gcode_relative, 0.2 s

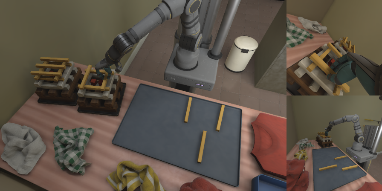R 426 -326 173, 0 -1 -100, 21 -98 1, 11, tips 12 26 104, 19 49 105, 3 50 105. Base. Camera 904 56 790, -56 -23 -80, -34 94 -3

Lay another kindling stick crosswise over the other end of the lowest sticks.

G91 G1 X0.2 Y0.0 Z-0.6 A0.0 B0.0 C0.3 S11.4
M100 (thumb) -1.5 -14.5 4.0
M100 (index) 1.2 9.8 3.0
M100 (middle) 0.4 5.0 1.6
